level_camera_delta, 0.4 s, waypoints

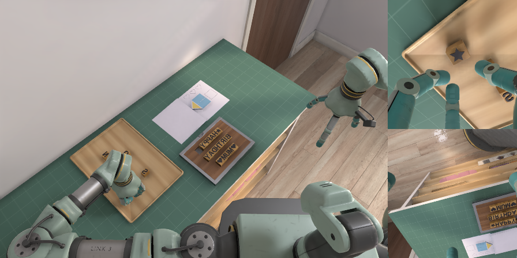R 420 739 498, 0 100 0, -100 0 1, 142, tips 0 -82 147, 71 41 147, -71 41 147. L -210 985 357, 1 100 0, -66 0 75, 26, tips 0 40 147, 10 -6 147, -10 -6 146. Base. Camera 1046, 1 84 54, 100 -1 0

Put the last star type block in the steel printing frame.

R501500501 L486505490500500500501t500500500i500500499m500500500 B500500499
